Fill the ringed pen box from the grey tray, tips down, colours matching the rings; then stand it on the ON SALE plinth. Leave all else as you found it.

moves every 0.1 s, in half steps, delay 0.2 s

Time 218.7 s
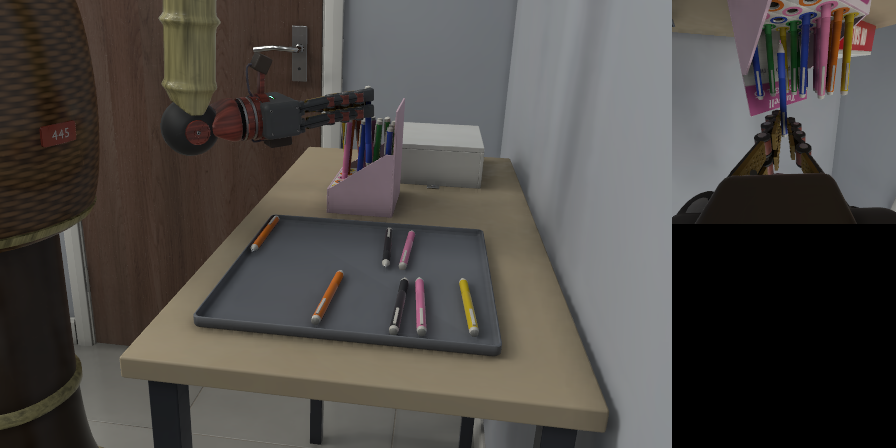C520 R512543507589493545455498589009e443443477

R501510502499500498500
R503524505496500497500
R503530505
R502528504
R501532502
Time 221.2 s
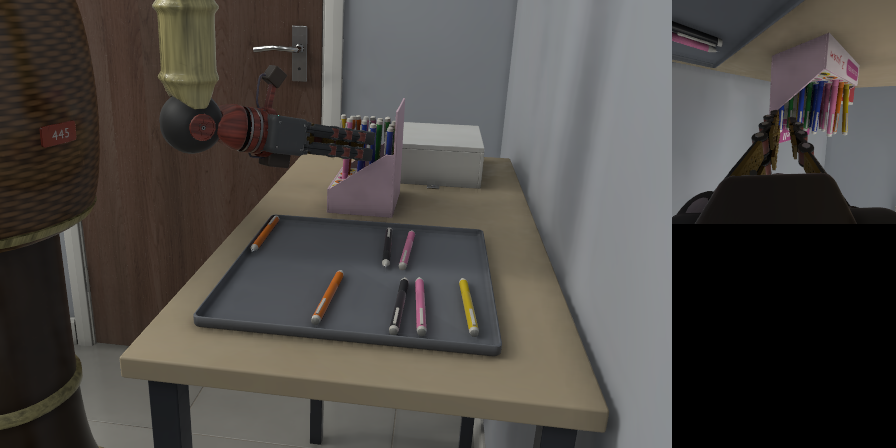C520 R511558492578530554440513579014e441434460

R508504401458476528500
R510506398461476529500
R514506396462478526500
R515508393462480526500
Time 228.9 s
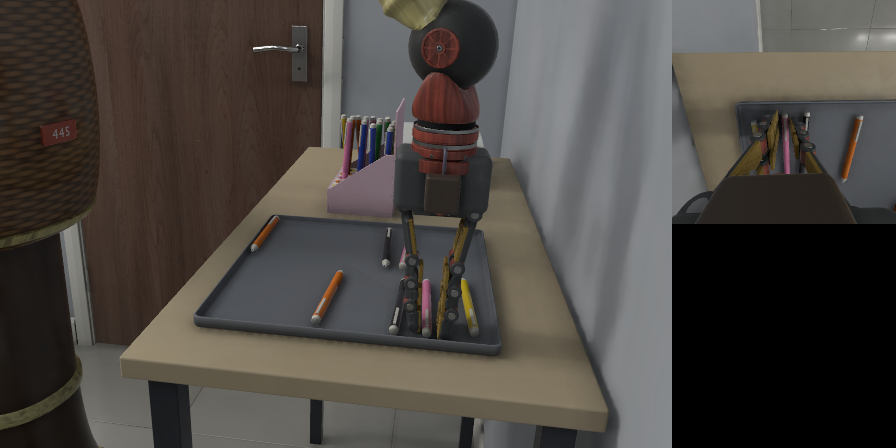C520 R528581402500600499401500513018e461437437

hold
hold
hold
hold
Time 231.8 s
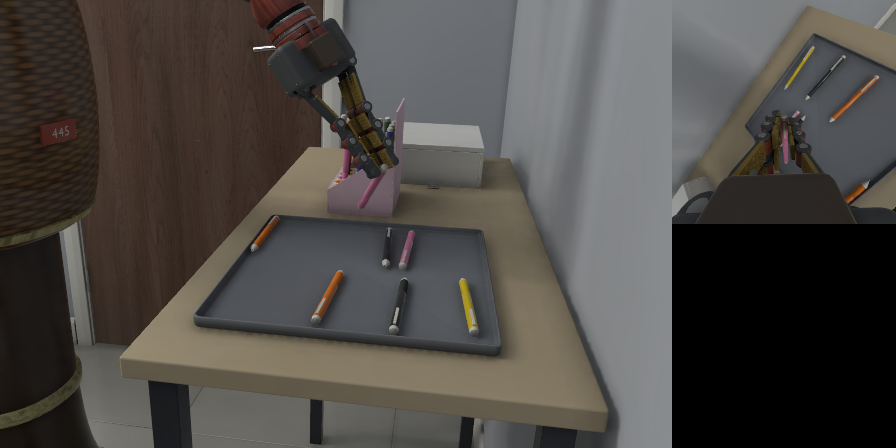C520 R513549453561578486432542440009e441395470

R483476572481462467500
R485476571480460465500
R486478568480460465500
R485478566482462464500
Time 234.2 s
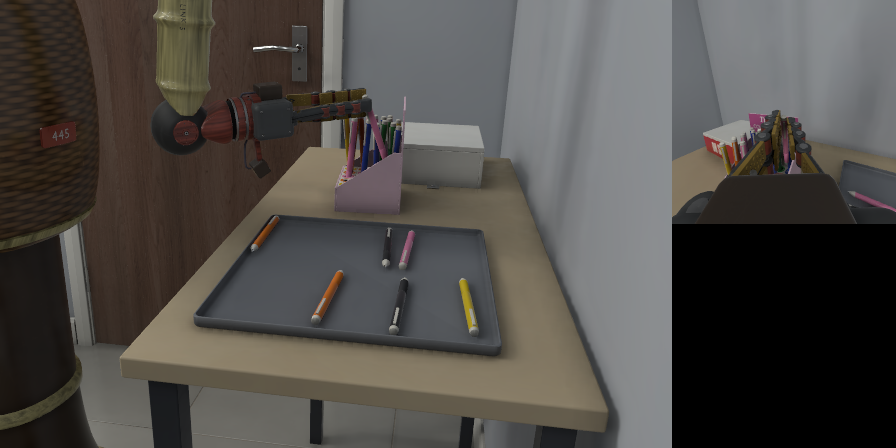C520 R511542502592493538538502408009e445443476

hold
R497494499498498501500
R497492499497494506500
R500492500493490513500
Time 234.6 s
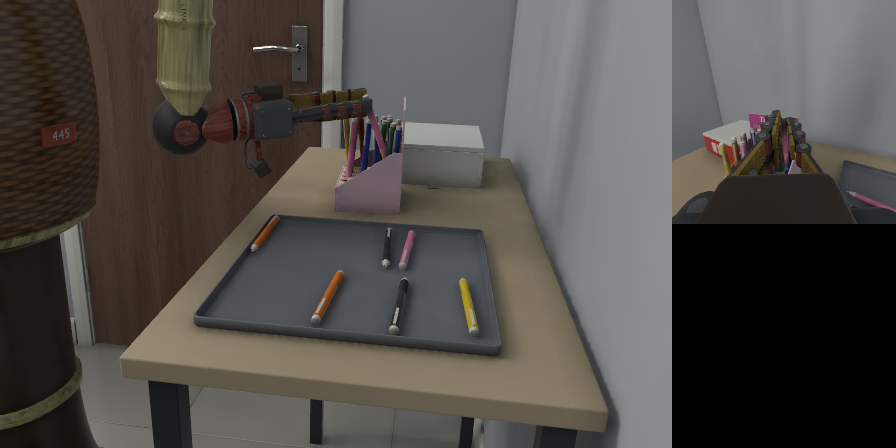C520 R511542502592493539539502408009e445442475

R500492500491488518500
R501492502489486522500
R502492504489484522500
R509492504489484522500
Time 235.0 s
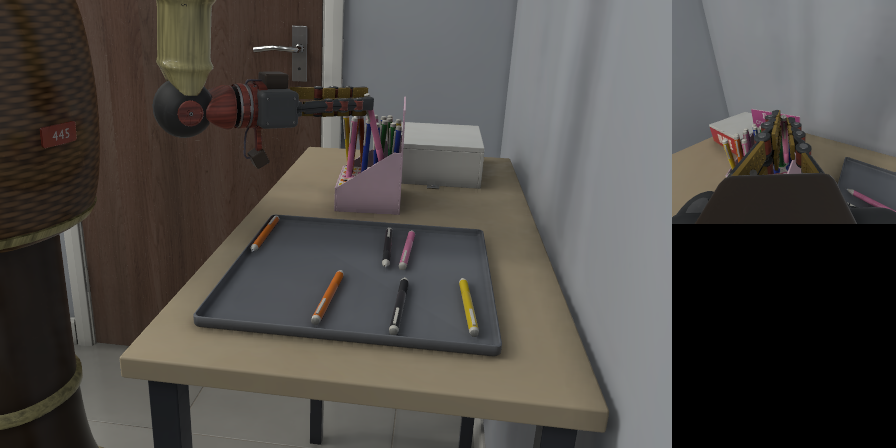C520 R511541502589507546546501411009e443432472

R513494504488486520500
R513494504490490516500
R508496503494494510500
R503496501
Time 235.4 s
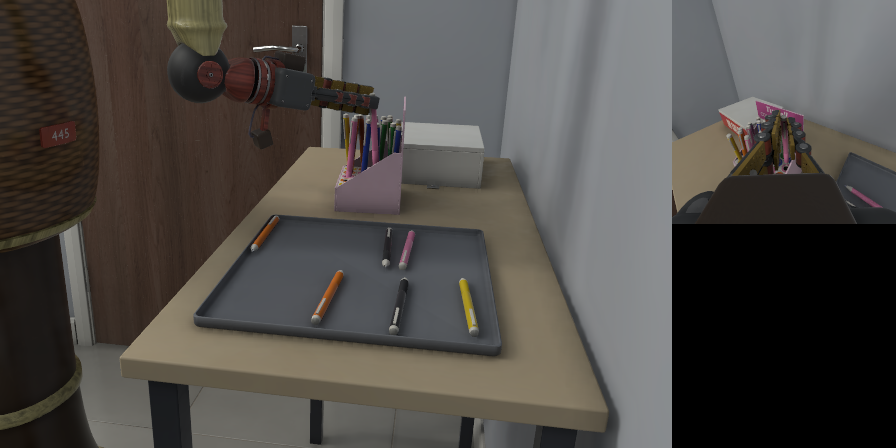C520 R514540503582523553554501416009e442422470

hold
hold
R499500503501500502500
R501508506
R501516506
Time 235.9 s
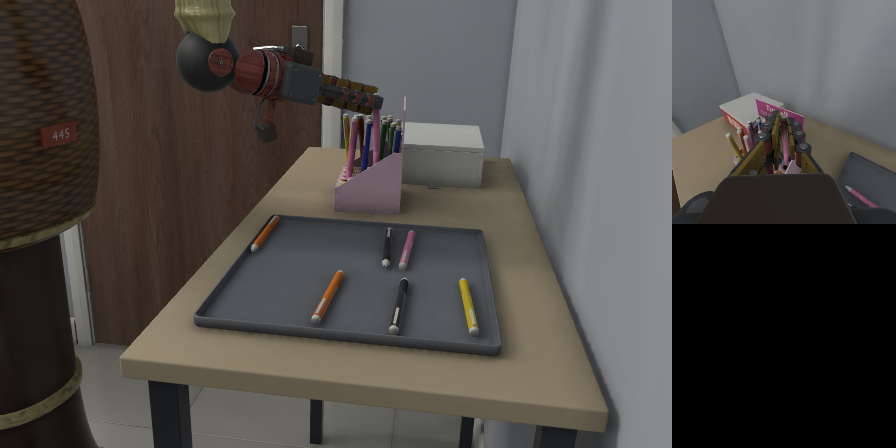C520 R515541504581525554555501417009e442420470

R497524504
R499530503498500501500
R502536504497500504500
R507532505493500508500
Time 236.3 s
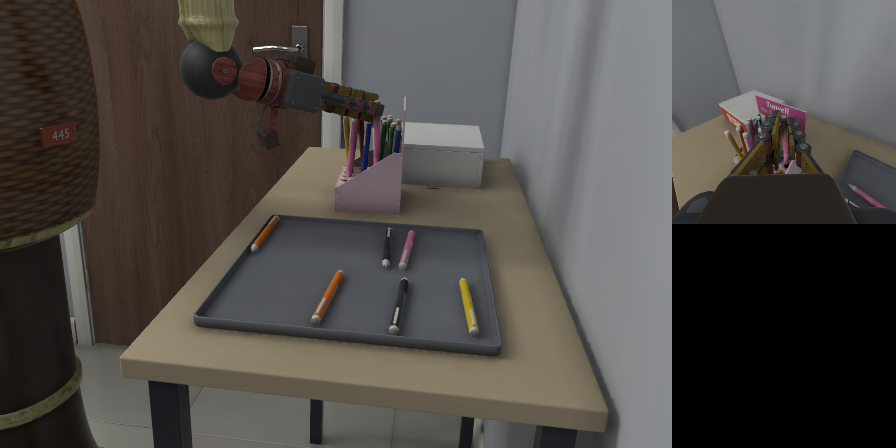C520 R516545505580526554555502417009e444425471

R508524507490500512500
R503510505
R495508503496500505500
hold
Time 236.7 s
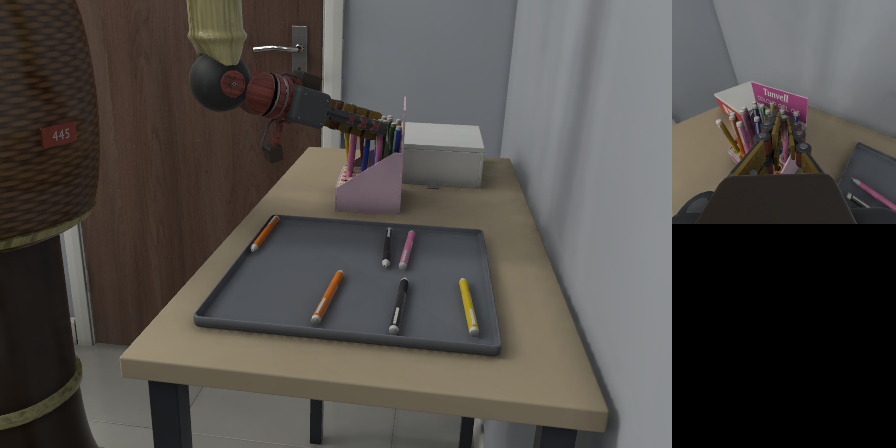C520 R518551506578532553555501417009e446426473

hold
R496500500
R494494501
R490494498501500497500
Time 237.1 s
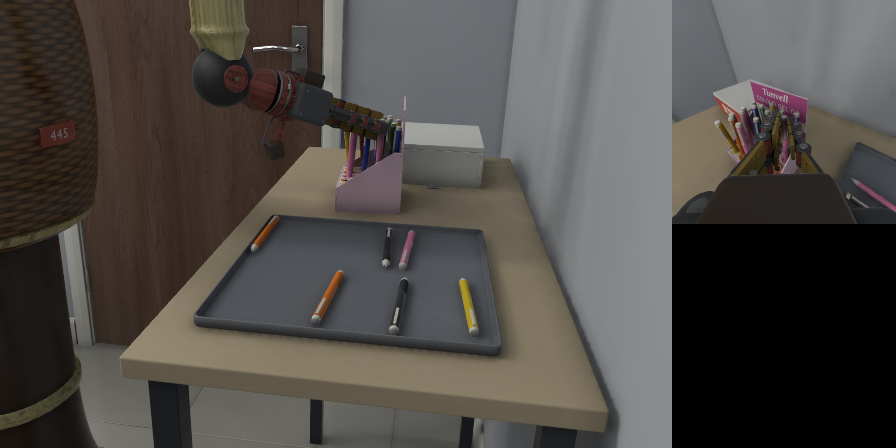C520 R518551506579532553555501417009e446425473

R487496496507500492500
R490502494507500492500
R494508497
hold
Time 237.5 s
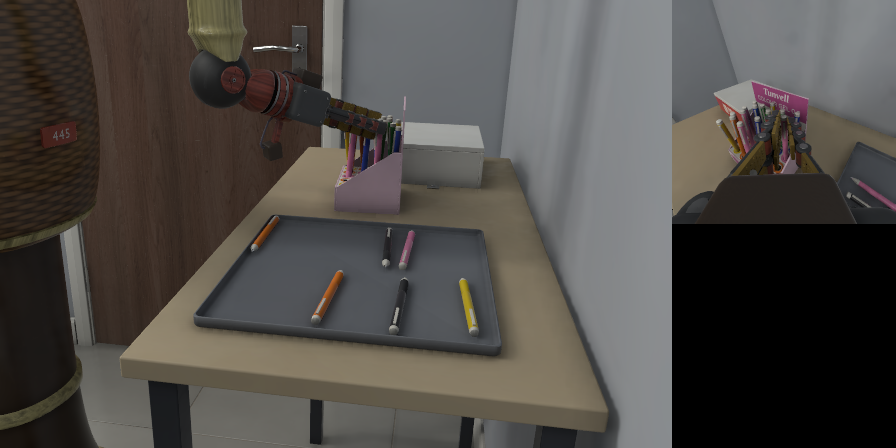C520 R517551506579529553555502417009e446428471

R497500499
hold
hold
R497496499500500500510
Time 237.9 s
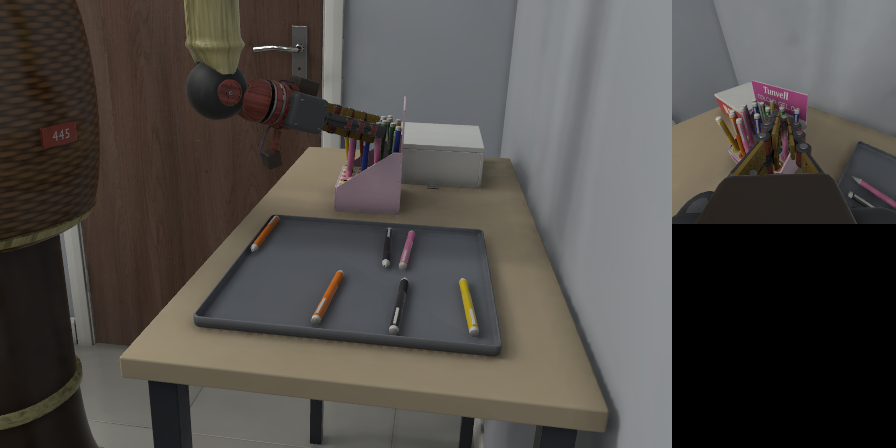C520 R516552506580528553555501417009e446430471

R497496499500500500505
hold
hold
R496496497
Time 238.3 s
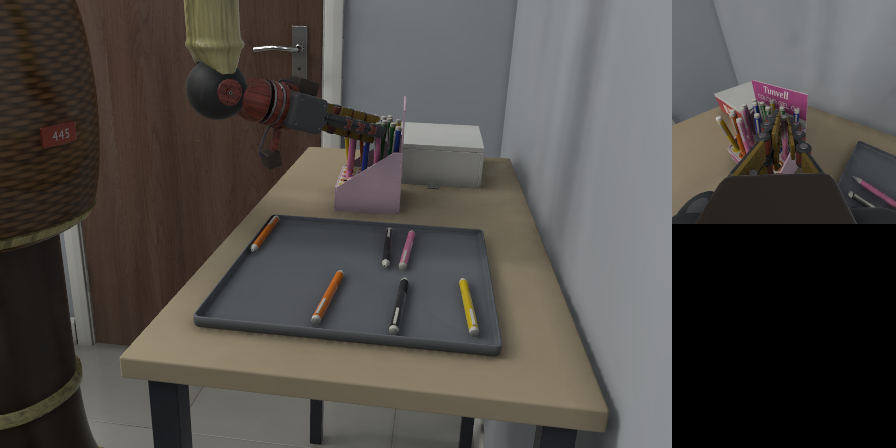C520 R516552506580528553555501417013e446429471

R487498489501504502500
R480500479505510504500
R478502471510520515500
R483500466516528526500
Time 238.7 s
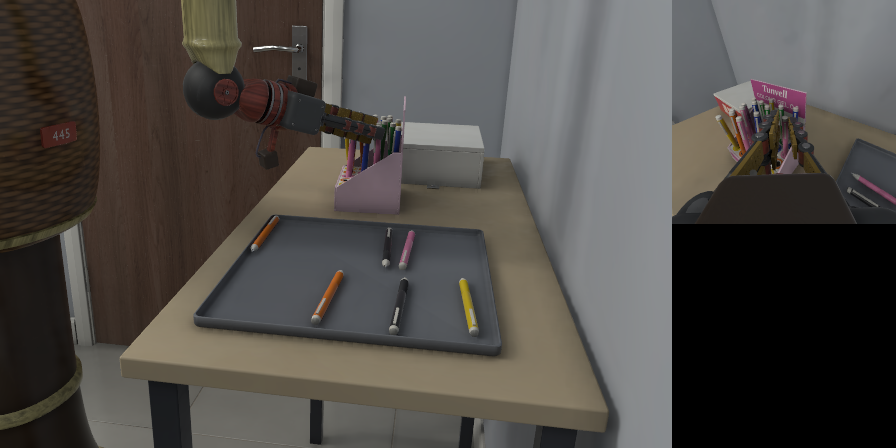C520 R514553504581529551553503415014e446429470

R488500468517534532500
R493500470517538536500
R496502471516538539500
R497502468518540538500
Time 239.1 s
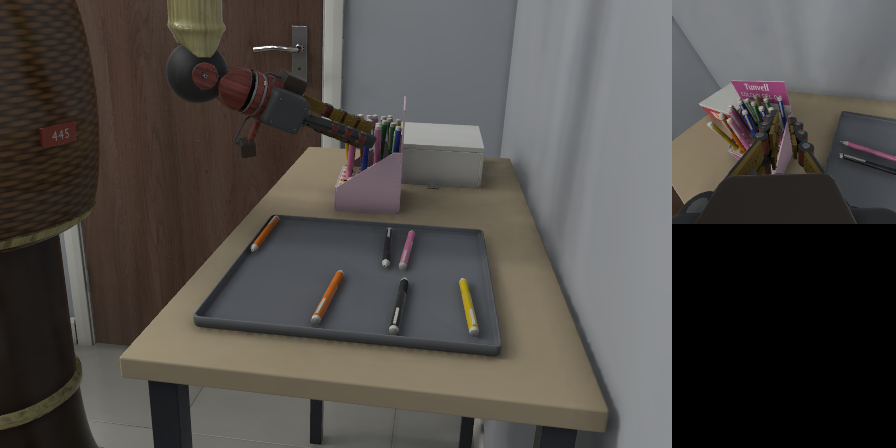C520 R512554497583542536528523407014e444421473

R499502464517542536500
R501502463516542535500
R504504464517542532500
R504504464517544529500
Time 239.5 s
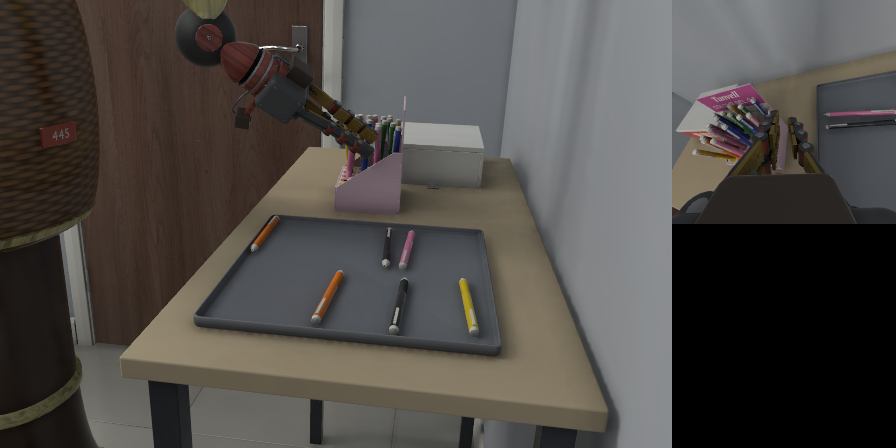C520 R512555490577561519493538408014e443410478

R506504463517546529500
R506506463517546529500
R507508461517546529500
R509508457517546529503
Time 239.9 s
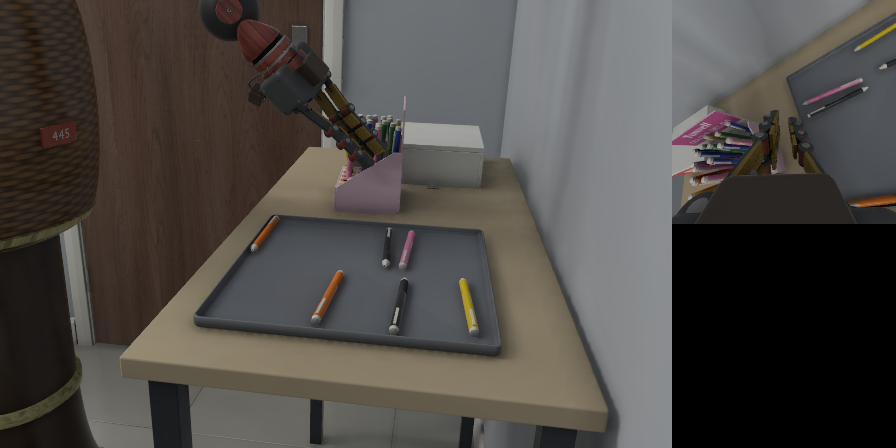C520 R514557482567575504456544422014e443404480

R512508453517544529500
R513510451517544529500
R512512449517542529500
R514512452517540529500
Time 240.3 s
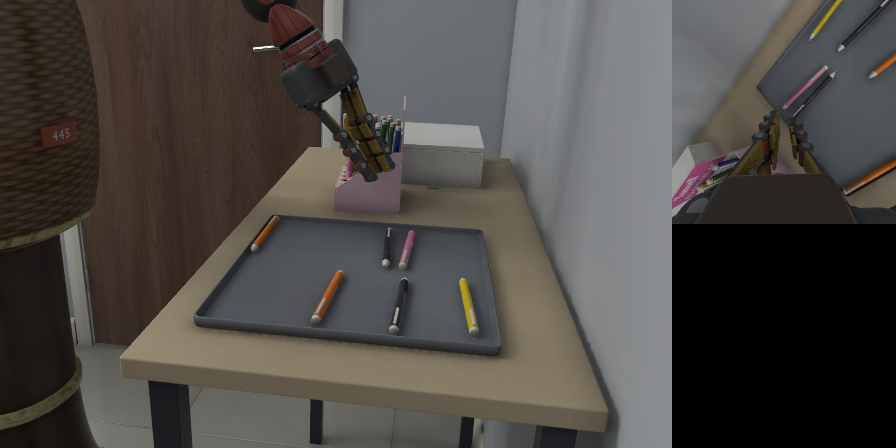C520 R516560473549587496424540448014e446402478

R510508463513530520500
R505504475506518512500
R502500483504510507500
R503496485504510507500
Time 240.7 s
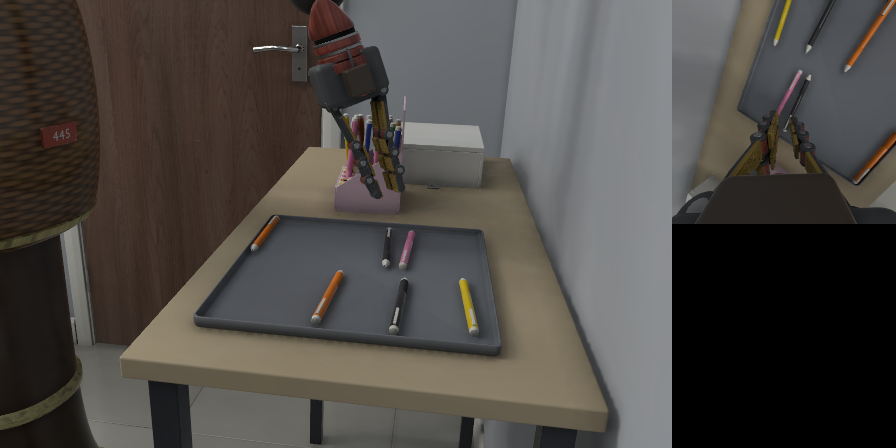C520 R519563465533594496410531470017e450403474

R503498485505510506500
R501504484503510505500
R498506483501510506500
R499502485504510507500
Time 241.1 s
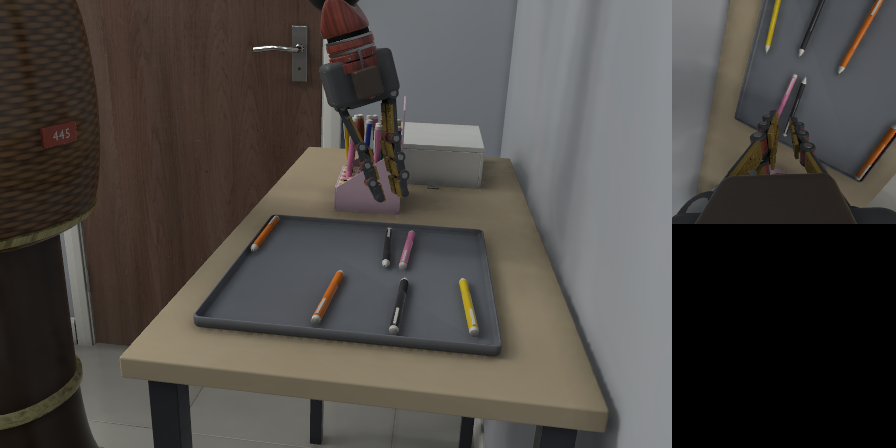C520 R520564462528596496406527478017e452405472

R503504485507514510500
R509512470510528520500
R515518454509540527500
R517524446508542529500
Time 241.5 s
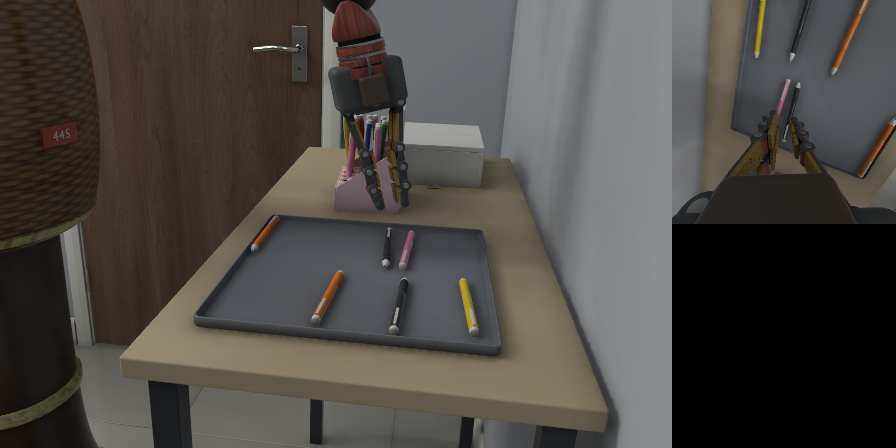C520 R521566458519598498402519492017e455408469

R514524450507536526500
R511520460504524516500
R504514473501514506500
R498504488
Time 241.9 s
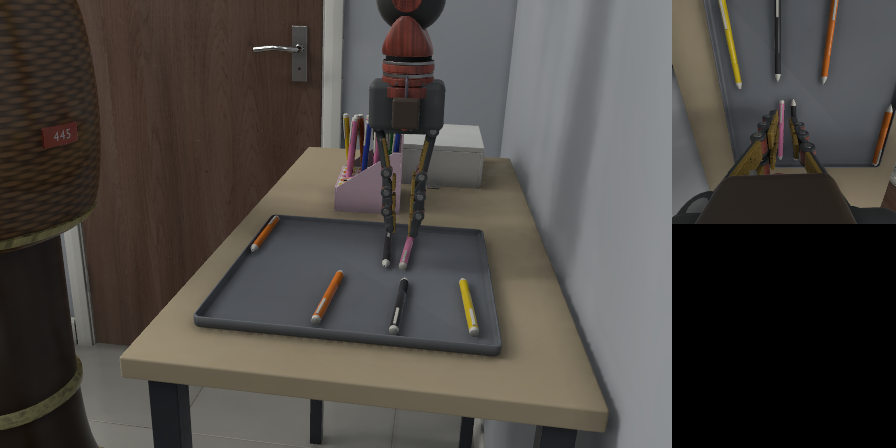C520 R525572448500600501402500518017e462419463

R497498495
hold
R499498498
hold
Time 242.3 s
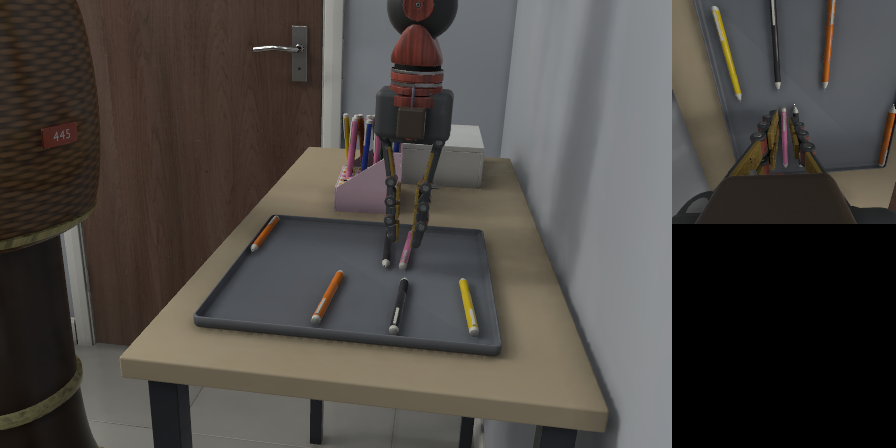C520 R525573446500600500402499520017e463421462

hold
hold
hold
hold
R499502498503502510497
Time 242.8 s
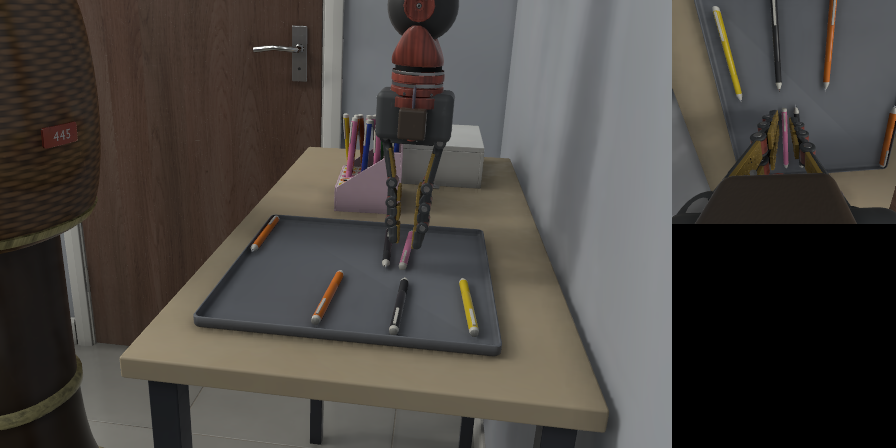C520 R526573446500600500402500520017e463421462

R501508497505502518500
R504512498505500522500
R504510498505500522500
R502508499505500522500
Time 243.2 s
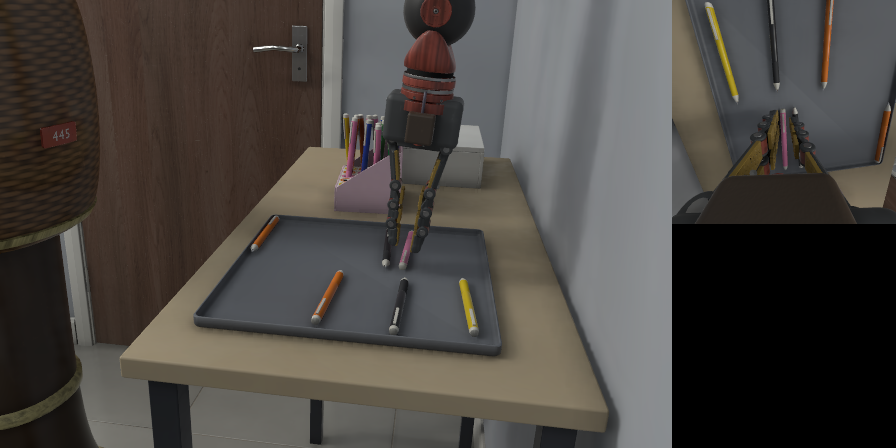C520 R526575446489599503403488521014e466427461

R499508498504500521500
R497512499502500512500
R497516499
hold
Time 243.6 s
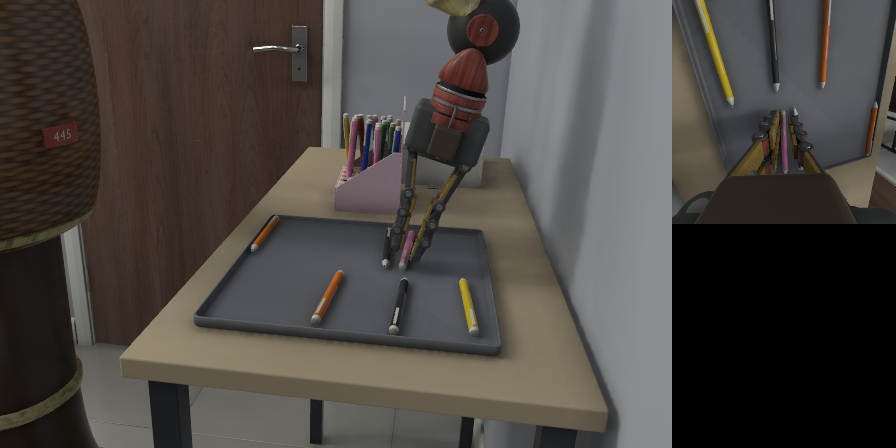C520 R527578446475597506406474520014e470438460

R497500499
hold
hold
R497498499
